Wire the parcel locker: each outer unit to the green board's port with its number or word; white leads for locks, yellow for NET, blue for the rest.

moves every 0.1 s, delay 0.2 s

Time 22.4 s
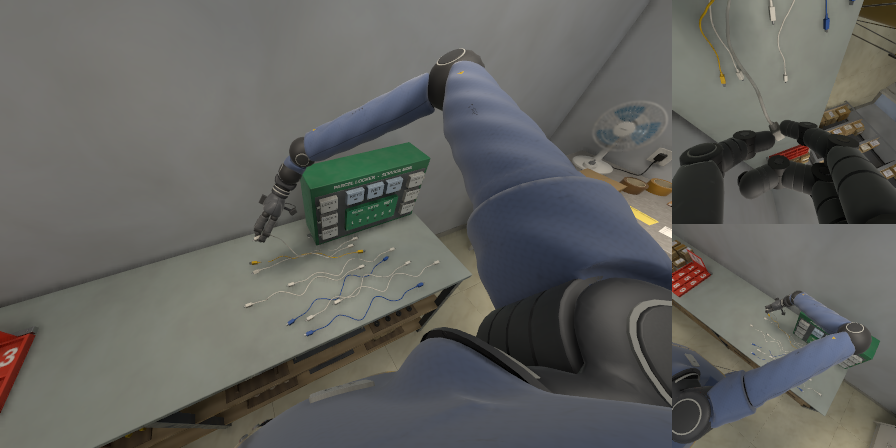C547 R435653381450574456524463410000t500478668i515503674m485475619e572535394 E476547

R524455505499504498500e532479490
R525455506499503499500e533480489
R526457506499504499500e533480487
R526457505499504499500
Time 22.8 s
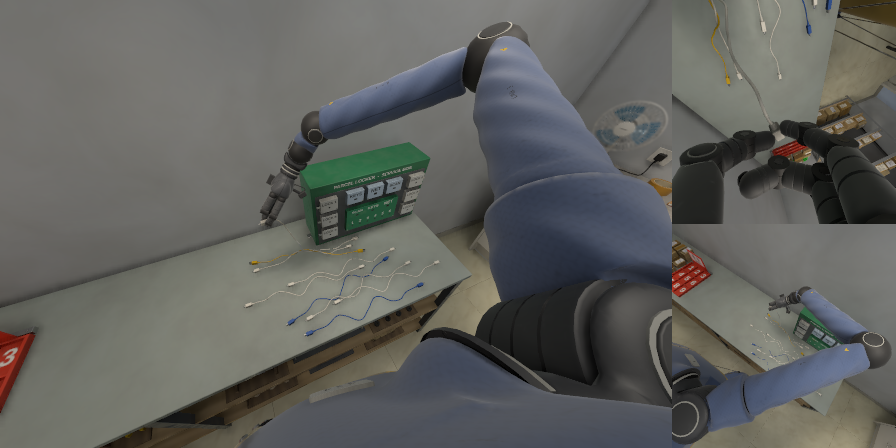C547 R445634383448574458518461410000t500478668i515503674m485475619e586524390 E476547

R526457505499504499500
R527457506500505499500
R528458507500505499500e534484482
R528458506500505499500e534485481
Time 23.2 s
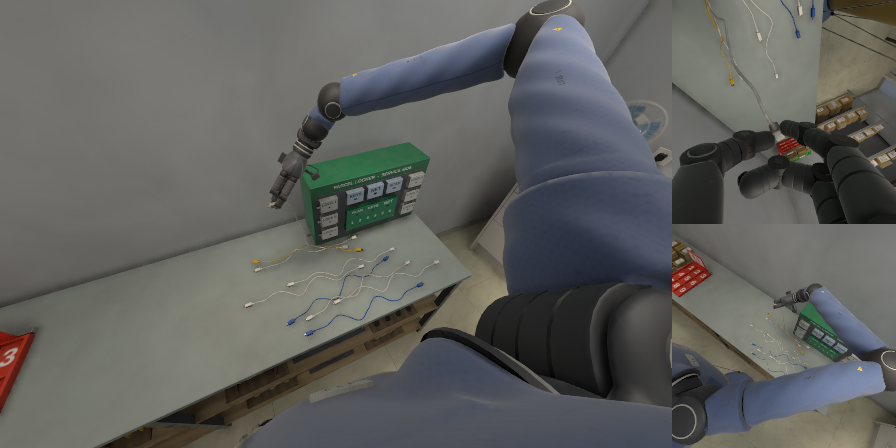C547 R458614387446575462511461409000t500478668i515503674m485475619e606514382 E476547

R529459506500506499500e534488480
R529459505500506500500e535491479
R529459506500506500500e535493478
R529459506500506500500e533495478
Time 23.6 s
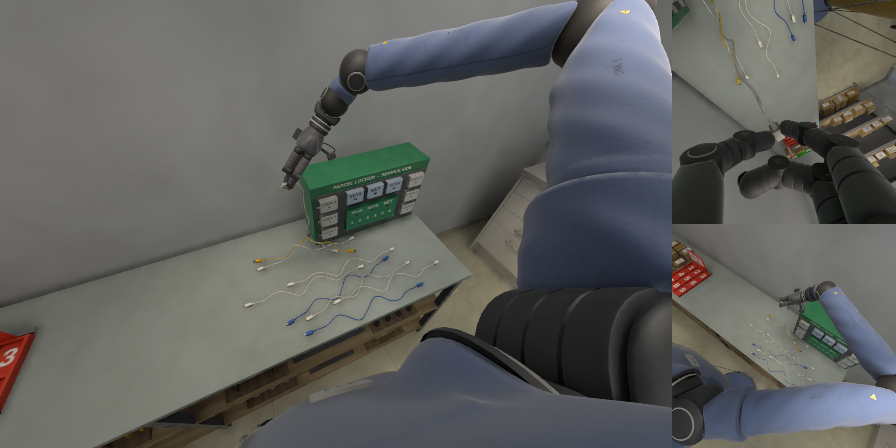C547 R469599390443575466503461408000t500478668i515503674m485475619e617510375 E476547

R529459506500506500500e533495477
R529459506500507500500
R529459506500507501500
R530459506501507501500
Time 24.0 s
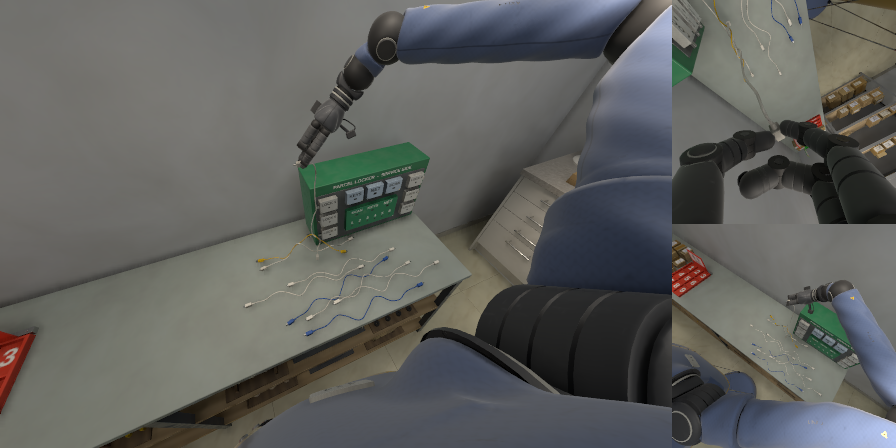C547 R483580394439574473493461408000t500478668i515503674m485475619e635506363 E476547

R530461506501507501500e527501477
R526464505500507501500e522501480
R520469503500506501500e518503484
R514478502500504500500e513503489
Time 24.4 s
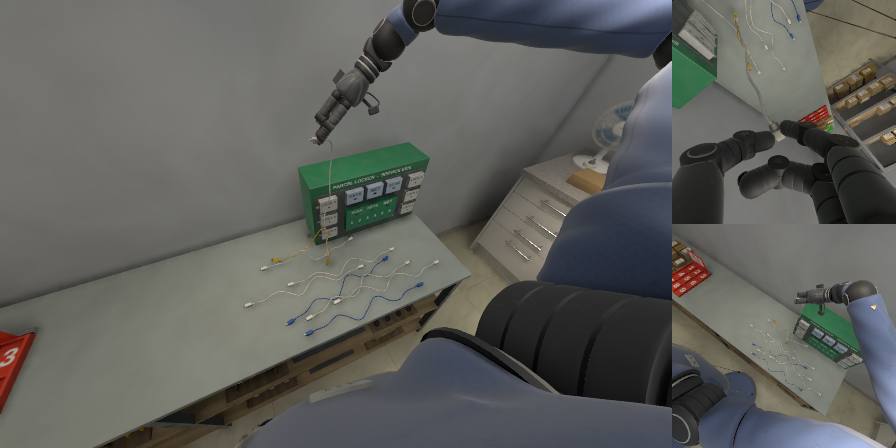C547 R495564398434573481484461409000t500478668i515503674m485475619e647507353 E476547

R509486501500502500500e508502493
R504493500
hold
hold
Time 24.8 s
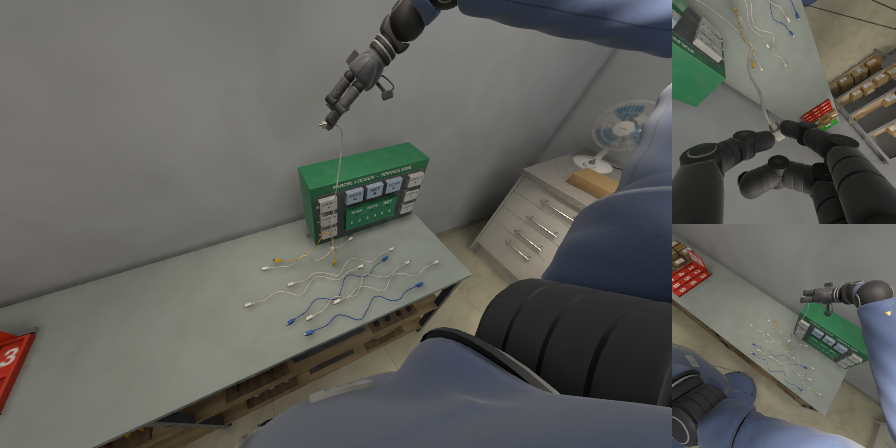C547 R500558399433572483481461410000t500478668i515503674m485475619e650508350 E476547

hold
hold
hold
R499498497
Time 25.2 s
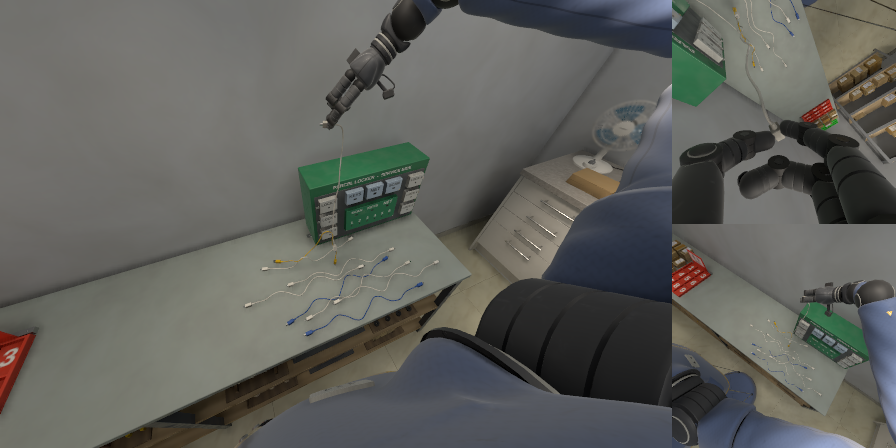C547 R500558399433572483481461410000t500478668i515503674m485475619e650508350 E476547

R498498497
hold
hold
hold
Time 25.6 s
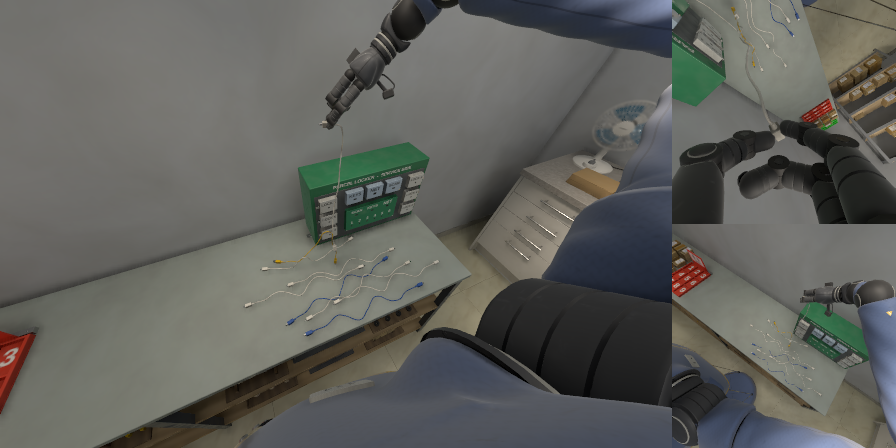C547 R500558399433573483481461410000t500478668i515503674m485475619e650508350 E476547

hold
hold
hold
hold
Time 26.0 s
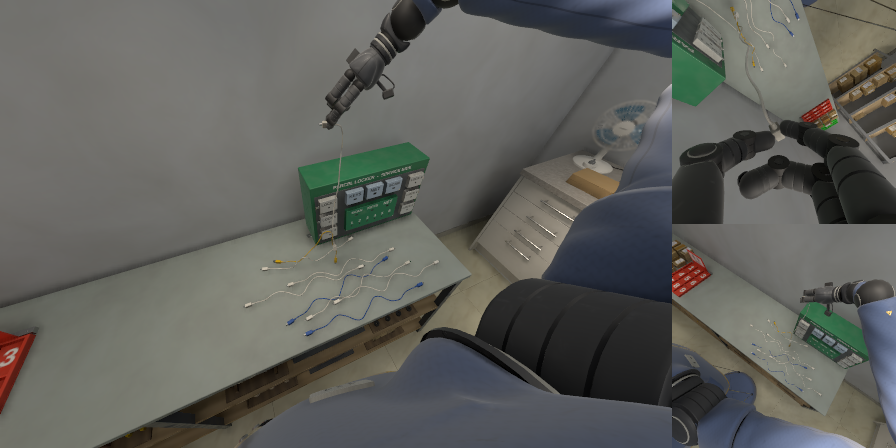C547 R500558399433572483481461410000t500478668i515503674m485475619e650508350 E476547

hold
hold
hold
hold
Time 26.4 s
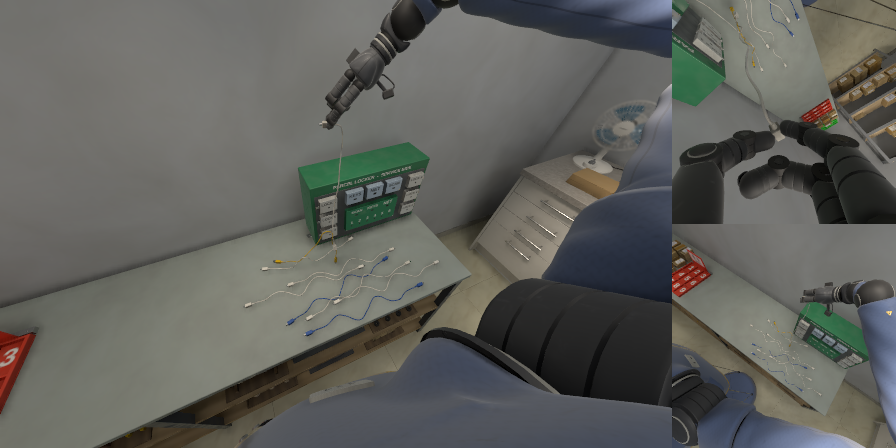C547 R500558399433572483481461410000t500478668i515503674m485475619e650508350 E476547

hold
hold
R491477494
R484463491
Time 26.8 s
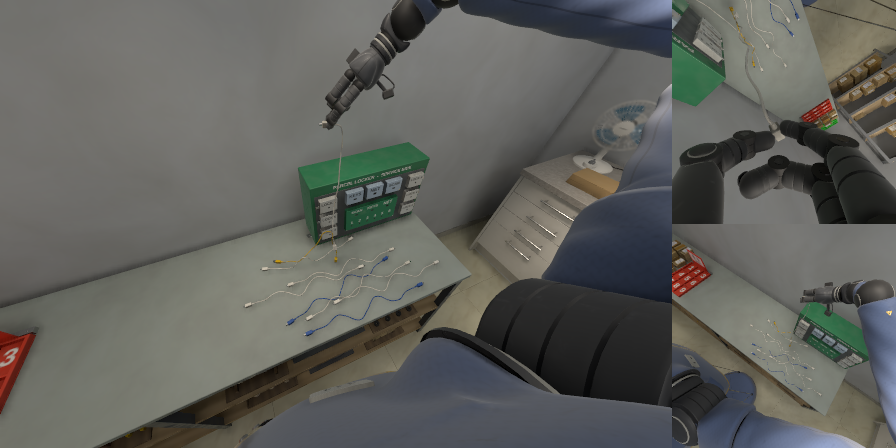C547 R500558399433572483481461410000t500478668i515503674m485475619e650508350 E476547

R490488493e496494501
R499521498e505509500
R497506497e503505500
R490477494e494492502
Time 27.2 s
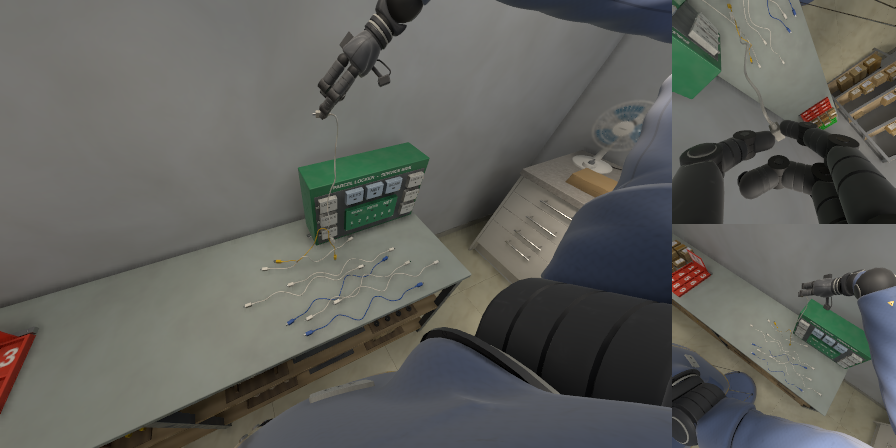C547 R497554397434573483481462410000t500478668i515503674m485475619e649505351 E476547

R492492495e498497501
R498520497
R495506496
R488474493
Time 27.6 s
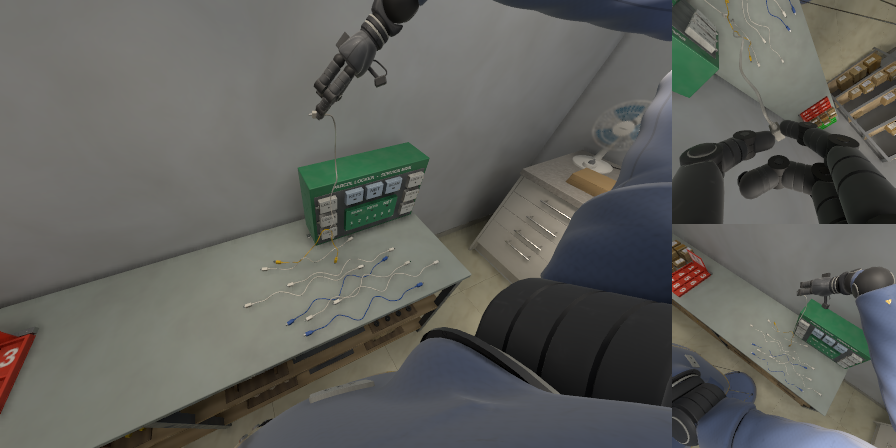C547 R494554396433573483481461410000t500478668i515503674m485475619e647504352 E476547

R488470492
hold
R498497497
hold
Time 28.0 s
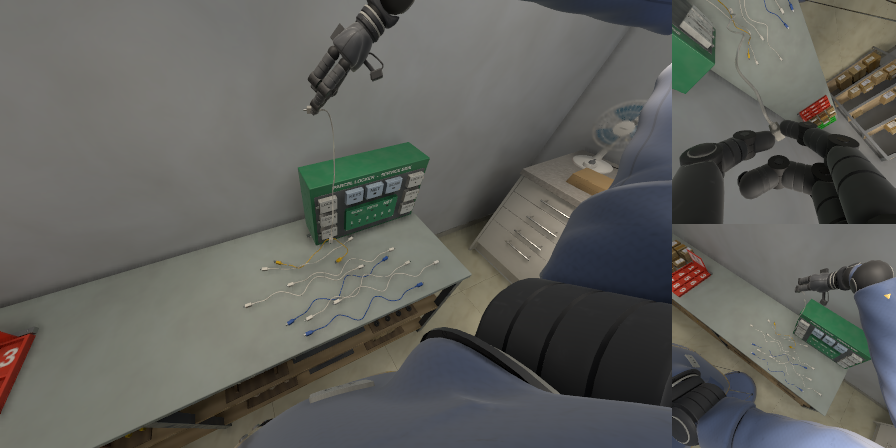C547 R491547394433573483481462410000t500478668i515503674m485475619e645501352 E476547

hold
hold
hold
hold
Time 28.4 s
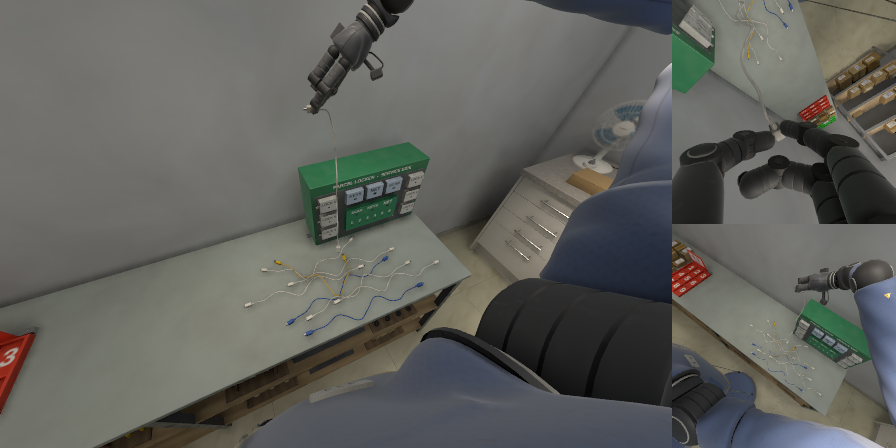C547 R491547395433573483481461410000t500478668i515503674m485475619e645501352 E476547

hold
hold
hold
hold
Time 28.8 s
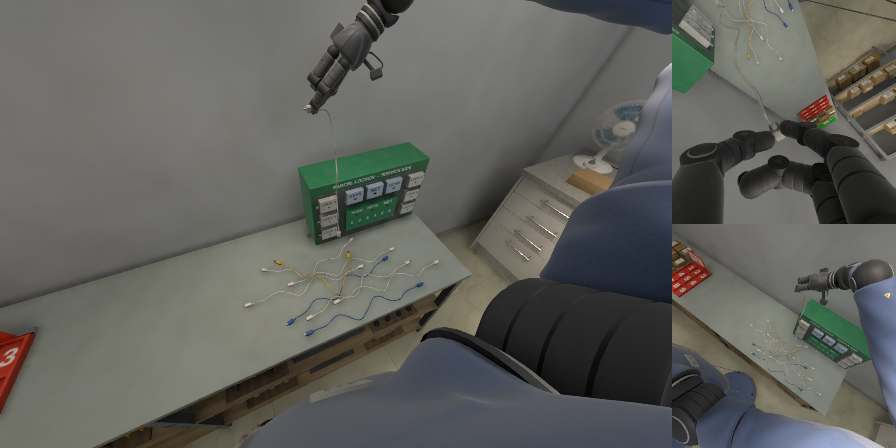C547 R491547394433573483481461410000t500478668i515503674m485475619e645501352 E476547

hold
hold
hold
hold
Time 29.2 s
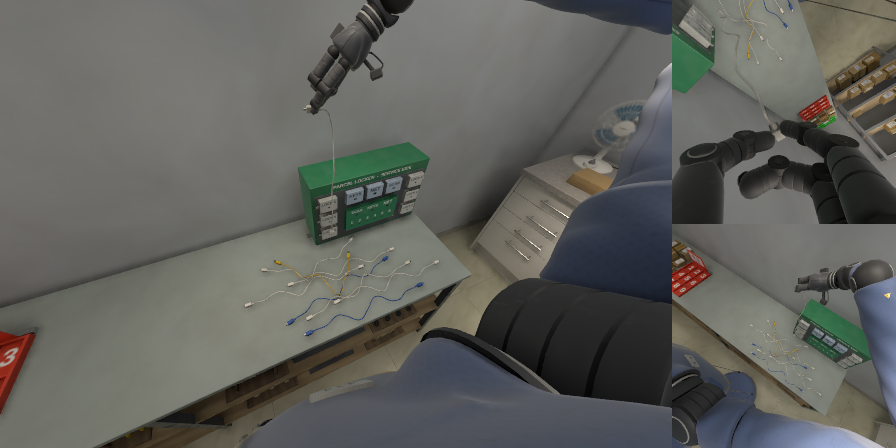C547 R491547394433573483481461410000t500478668i515503674m485475619e645501352 E476547

hold
hold
hold
hold
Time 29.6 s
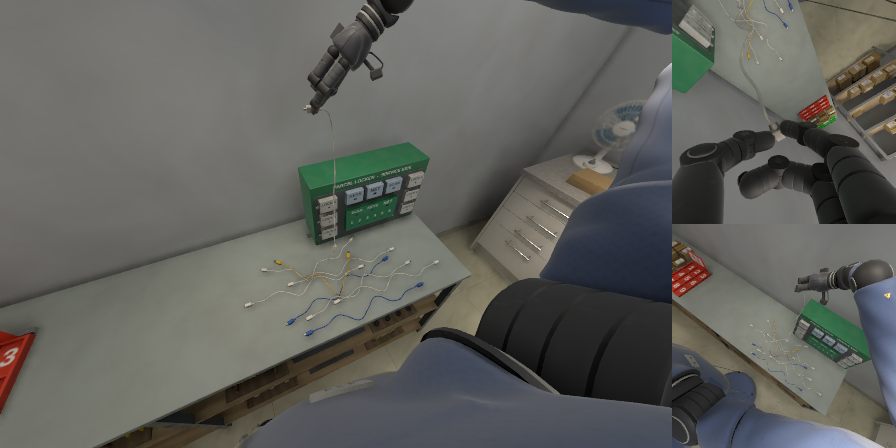C547 R491547394433573483481461410000t500478668i515503674m485475619e645501352 E476547

hold
hold
hold
hold
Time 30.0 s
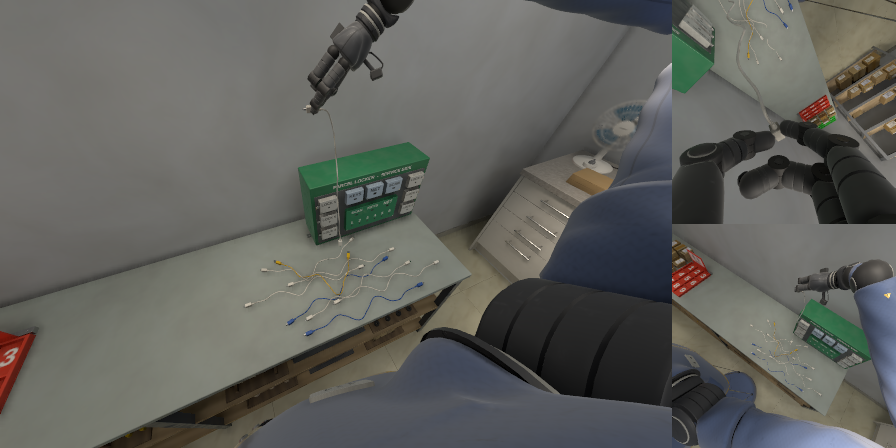C547 R491547394433573483481461410000t500478668i515503674m485475619e645501352 E476547

hold
hold
hold
hold
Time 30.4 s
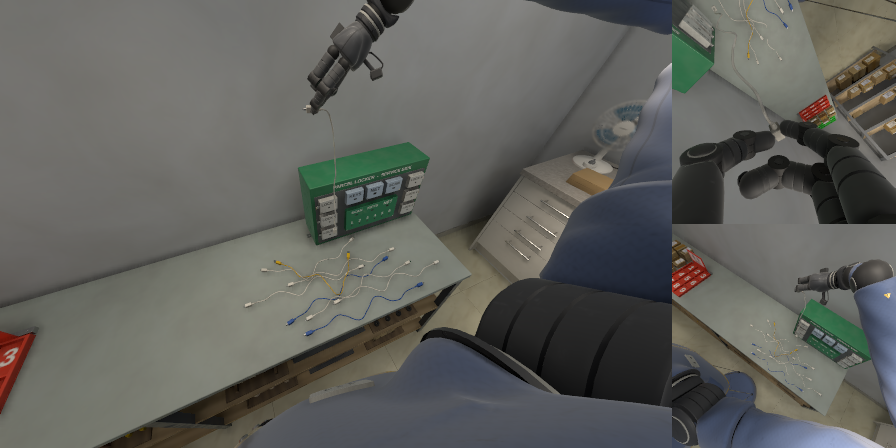C547 R491547394433573483481461410000t500478668i515503674m485475619e645501352 E476547

hold
hold
hold
hold
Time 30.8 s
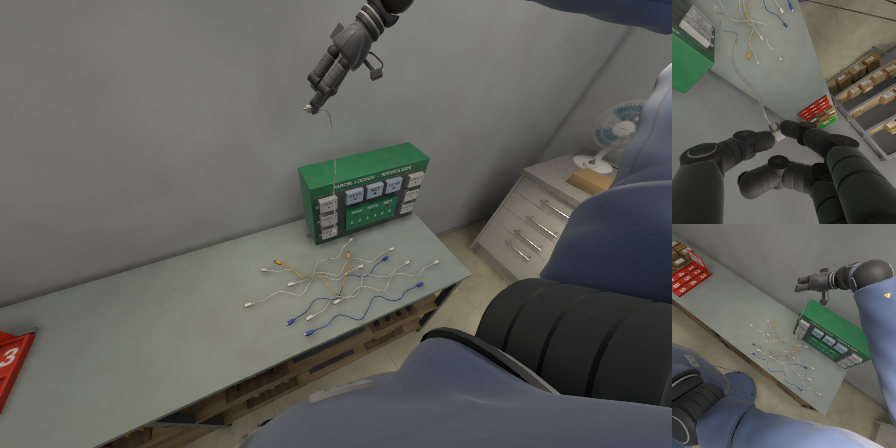C547 R491547394433573483481461410000t500478668i515503674m485475619e645501352 E476547

hold
hold
hold
hold
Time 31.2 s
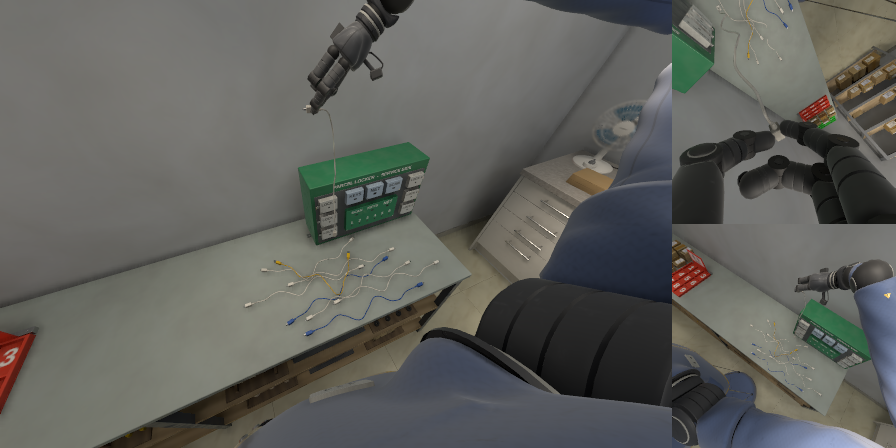C547 R491547394433573483481461410000t500478668i515503674m485475619e645501352 E476547

hold
hold
hold
hold
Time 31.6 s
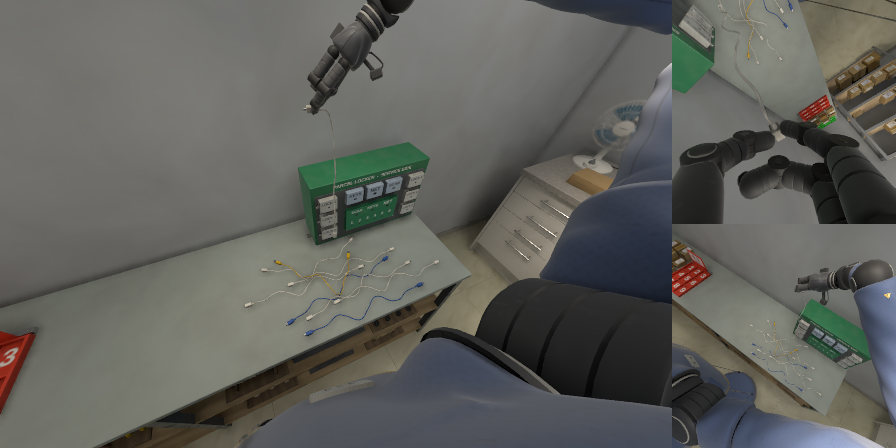C547 R491547394433573483481461410000t500478668i515503674m485475619e645501352 E476547

hold
hold
hold
hold
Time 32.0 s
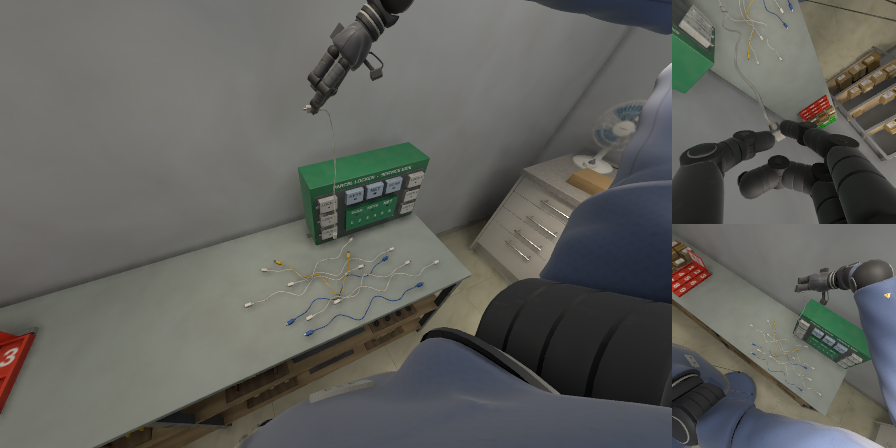C547 R491547394433573483481461410000t500478668i515503674m485475619e645501352 E476547

hold
hold
hold
hold
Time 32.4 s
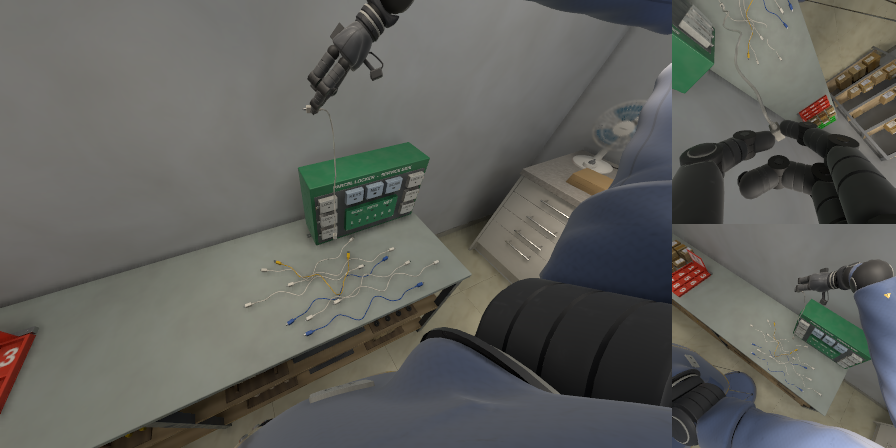C547 R491547394433573483481461410000t500478668i515503674m485475619e645501352 E476547

hold
hold
hold
hold
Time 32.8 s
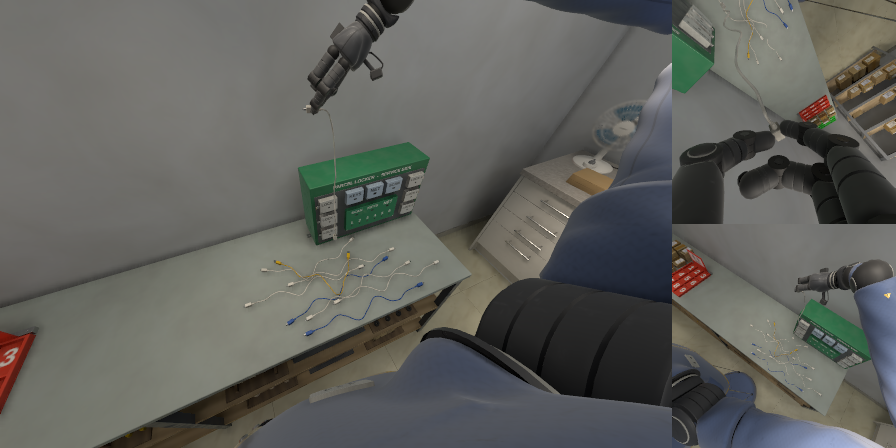C547 R491547394433573483481461410000t500478668i515503674m485475619e645501352 E476547

hold
hold
hold
hold
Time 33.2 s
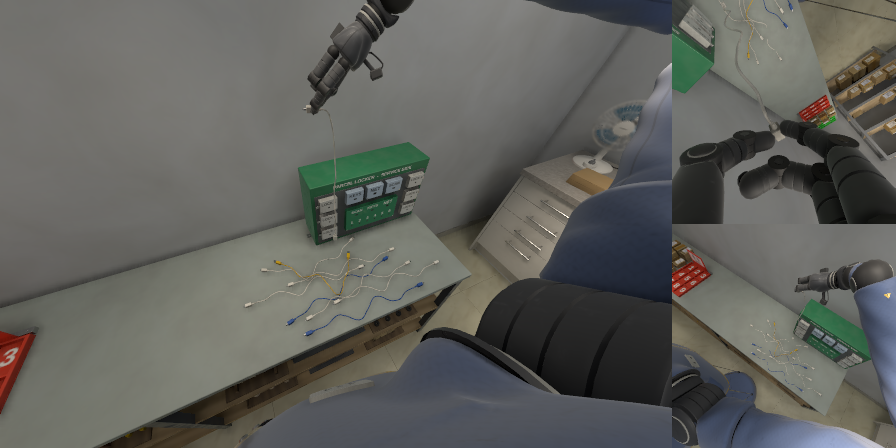C547 R491547394433573483481461410000t500478668i515503674m485475619e645501352 E476547

R493500496
R486500493501500500500e495496503
R474502488502499500500e488491506
R464502484503497500500
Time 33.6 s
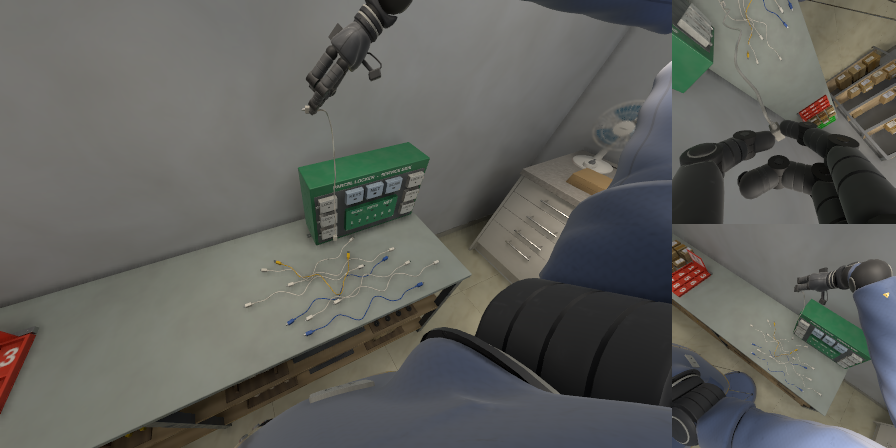C547 R489547394433573483481461410000t500478668i515503674m485475619e644501353 E476547

R455504480505495499500
R449504479506495500500
R447505477506495501500e465487518
R448505477505494501500e464486517
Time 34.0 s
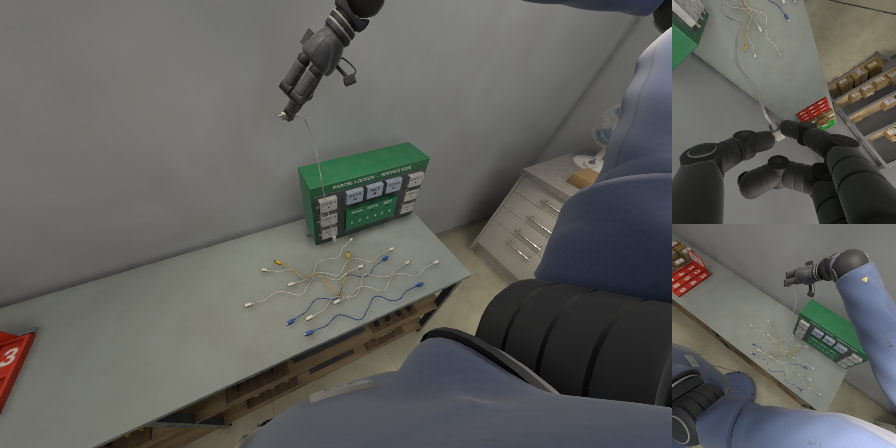C547 R473549388435574484485467407000t500478668i515503674m485475619e635495358 E476547

R448504476505494502500e462488517
R447505477505495503500e461492517
R447505477504496503500e461495517
R447504477503496504500e460497517
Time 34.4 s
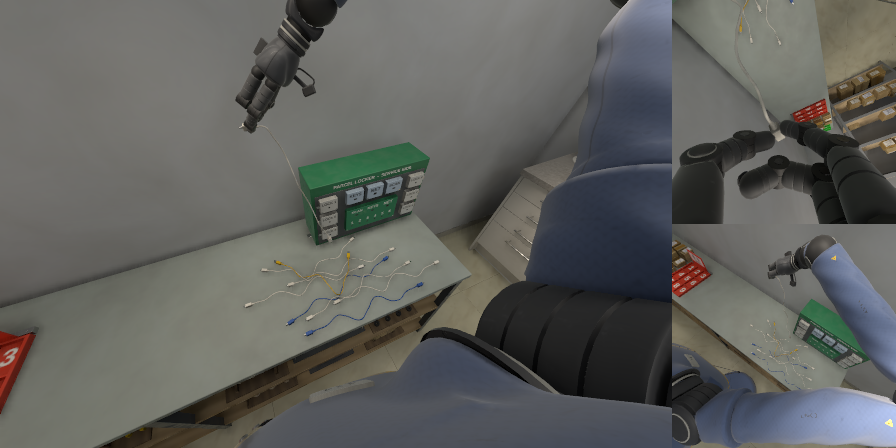C547 R449552378435575484495474404000t500478668i515503674m485475619e613487367 E476547

R447505477503497504500e460499517
R447505478502497505500e460501516
R447505477501497505500e459504515
R448505477501498505500e459506514
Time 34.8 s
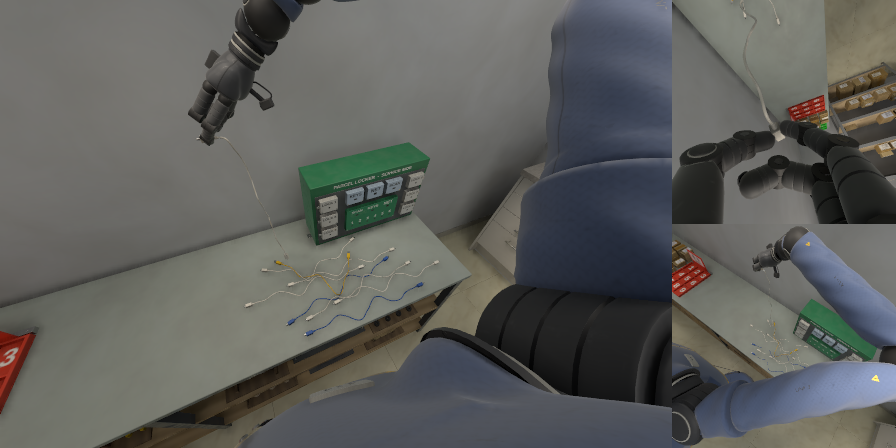C547 R429555370433573483500478403000t500478668i515503674m485475619e599485372 E476547

R448507478501499506500e459509514
R448508478500499506500e458511514
R451513479499499505500e459515514
R456519481498500505500e462520514
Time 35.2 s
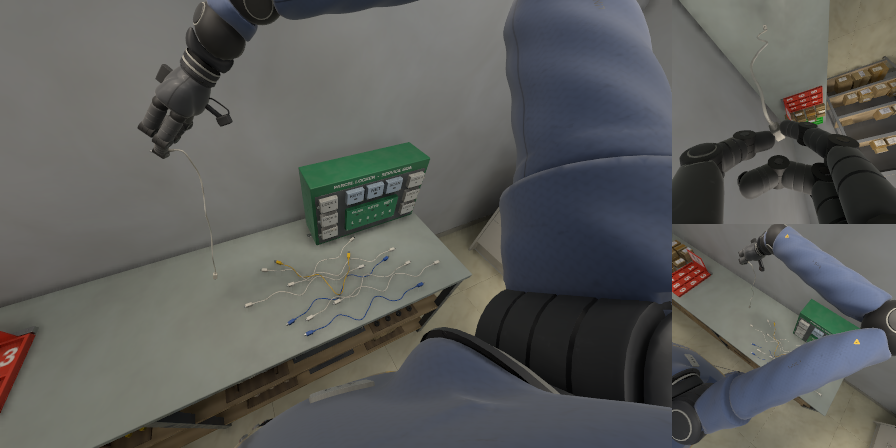C547 R405558360429568481505479402000t500478668i515503674m485475619e575486379 E476547

R468526486496502505500e474525514
R484532491495503504500
R504537498495505503500
R521538505495507502500
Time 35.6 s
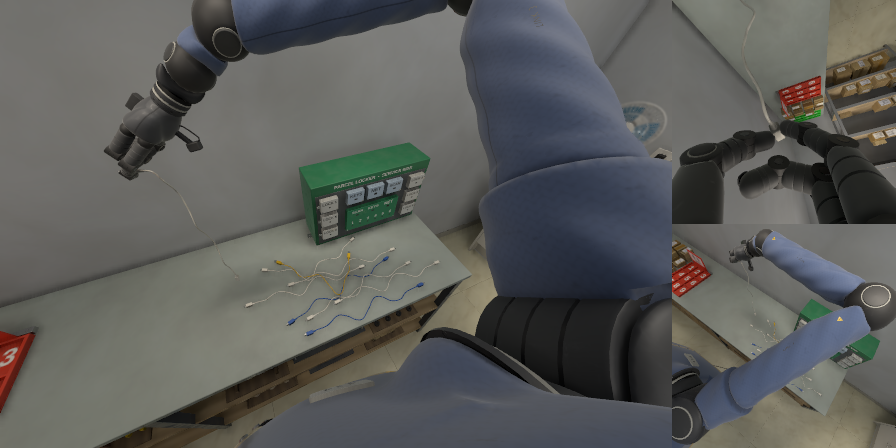C547 R392567354426563479506475403000t500478668i515503674m485475619e564491383 E476547

R535536511495508502500e537532508
R541532513495509502500e545529504
R544529513495510503500e551531501
R545529514495510502500
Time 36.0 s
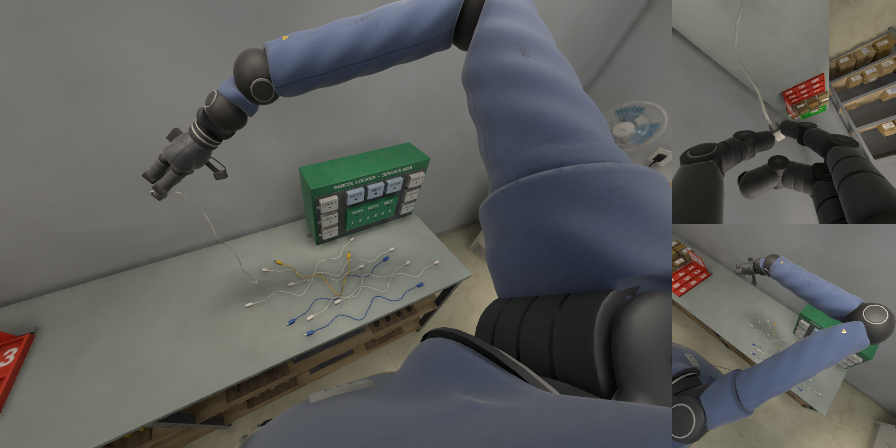C547 R403584358421559483495467406000t500478668i515503674m485475619e576507387 E476547

R545528515495511502500
R545529515495511501500e553532493
R545529513495512501500e551527489
R545529513495512501500e551527486
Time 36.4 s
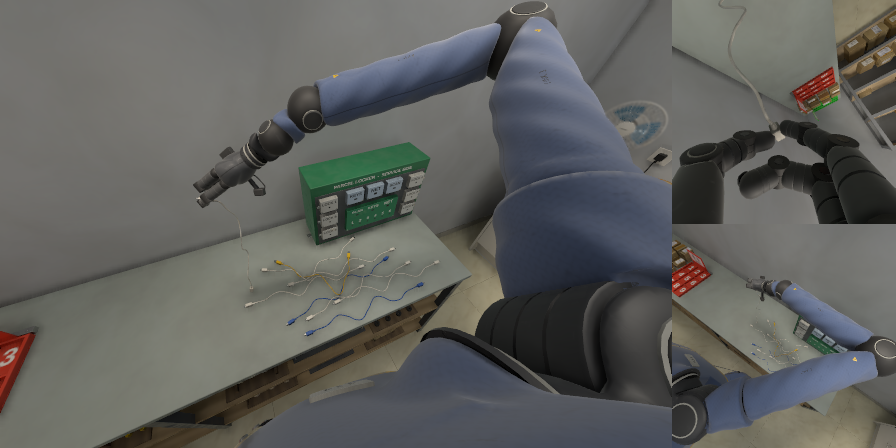C547 R423597365417556492482460410000t500478668i515503674m485475619e598520386 E476547

R544530513494513501500e550531485
R544530512494513501500e547530483
R543532511494513501500e544526481
R542534511495514500500
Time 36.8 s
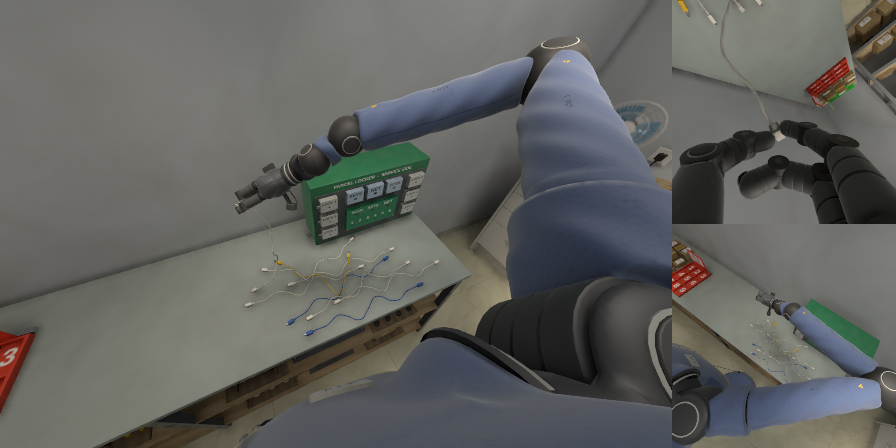C547 R442610372416554503466452419000t500478668i515503674m485475619e617532380 E476547

R542535510495514499500
R541534510494514499500
R540536509494514499500e534522478
R540537509495514498500
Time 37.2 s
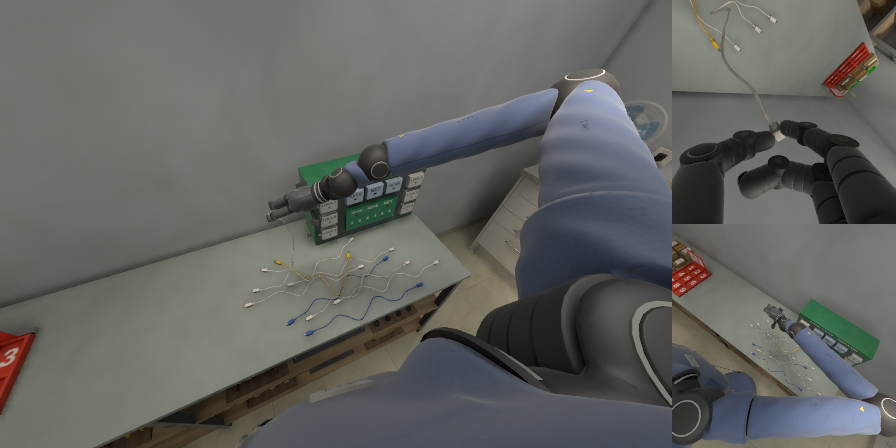C547 R458623376417554514453447430000t500478668i515503674m485475619e630540374 E476547

R539537508495514498500
R538537507495514497500e525516481
R536540506496514497500e521515484
R535540507496513497500e517513485
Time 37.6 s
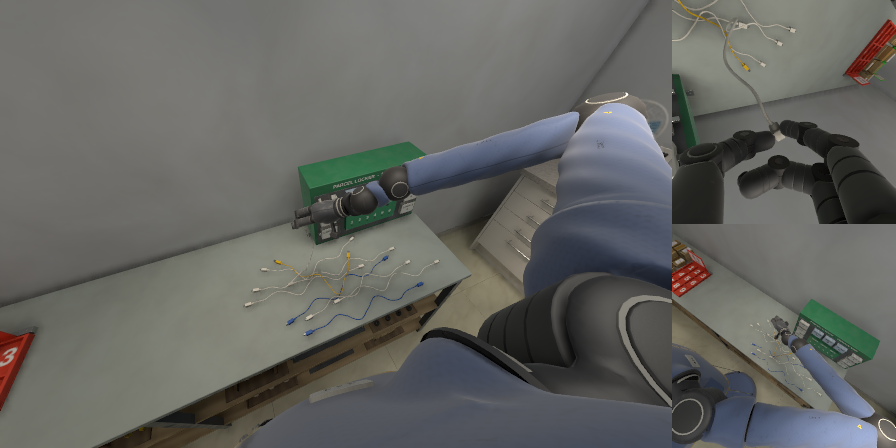C547 R477641381424558527437442448000t500478668i515503674m485475619e644550364 E476547

R535542507496513496500e515513487
R534542507496513495500e512514489
R532542507497513495500e507513493
R532543508498512495500e504512495
